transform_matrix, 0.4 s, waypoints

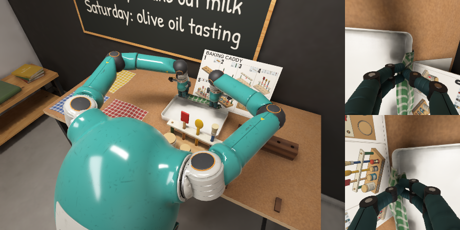R 616 -91 86, 34 0 -94, -94 -4 -34, 0, tips 0 -6 144, 12 1 145, -12 2 146. L 610 88 86, 34 0 -94, 94 3 34, 0, tips 0 9 145, 12 -4 146, -12 -3 146. Base. Camera -202 -295 828, 61 35 -71, 50 -87 0
right matrix: 0.041 -0.941 0.336 0.616 -0.999 -0.043 0.001 -0.091 0.013 -0.336 -0.942 0.086; gripper: 0.000; thumb: 0.000 -0.006 0.144; index: 0.012 0.001 0.145; middle: -0.012 0.002 0.146
left matrix: -0.029 0.941 0.336 0.610 1.000 0.031 0.000 0.088 -0.010 0.336 -0.942 0.086; gripper: 0.000; thumb: 0.000 0.009 0.145; index: 0.012 -0.004 0.146; middle: -0.012 -0.003 0.146
base: 0.000 0.000 0.000

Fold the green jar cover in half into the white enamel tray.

right matrix: 0.042 -0.954 0.296 0.593 -0.999 -0.044 0.000 -0.092 0.013 -0.296 -0.955 0.075; thumb: 0.000 0.019 0.128; index: 0.012 -0.017 0.134; middle: -0.012 -0.019 0.134
left matrix: -0.030 0.955 0.296 0.587 0.999 0.032 -0.003 0.088 -0.012 0.296 -0.955 0.074; thumb: 0.000 -0.018 0.128; index: 0.012 0.017 0.134; middle: -0.012 0.019 0.134
